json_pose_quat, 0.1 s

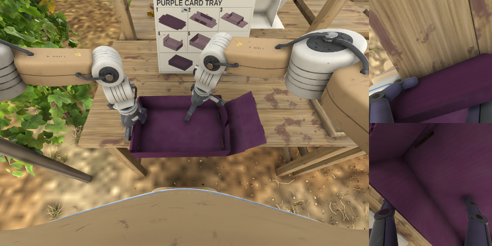R 482 -49 28, 23 8 -97, -83 54 -15, 126, tips 0 -75 147, 0 75 147. L 379 181 10, 0 0 -100, 94 -34 0, 44, tips 0 30 129, 0 -30 130. Base. Head 0 60. Camera 83 1 579, 50 0 -87, 0 -100 0
{"right": {"position": [0.482, -0.049, 0.028], "rotation": [0.121, -0.481, 0.868, -0.018], "gripper": 0.126, "thumb": [0.000, -0.075, 0.147], "index": [0.000, 0.075, 0.147]}, "left": {"position": [0.379, 0.181, 0.010], "rotation": [0.002, -0.818, -0.575, -0.001], "gripper": 0.044, "thumb": [0.000, 0.030, 0.129], "index": [0.000, -0.030, 0.130]}, "base": [0.000, 0.000, 0.000], "head": [-0.001, 1.049]}

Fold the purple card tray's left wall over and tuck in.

{"right": {"position": [0.481, -0.051, 0.018], "rotation": [0.130, -0.482, 0.866, -0.041], "gripper": 0.118, "index": [0.000, 0.066, 0.150]}, "left": {"position": [0.379, 0.179, -0.001], "rotation": [0.001, -0.804, -0.594, 0.001], "gripper": 0.029, "thumb": [0.000, 0.025, 0.129], "index": [0.000, -0.021, 0.128]}}
